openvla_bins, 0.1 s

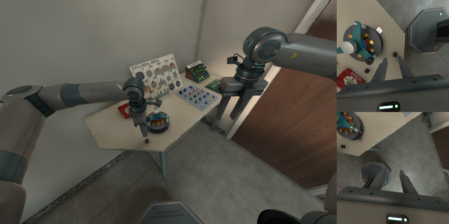R 237 17 463, 0 71 70, 100 -4 5, 50. L -123 100 596, 0 71 71, 12 70 -70, 40. Base. Camera 1346, 0 -71 -70

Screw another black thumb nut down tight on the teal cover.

128 128 128 128 128 128 100 128 135 133 127 103 105 79 128 128 128
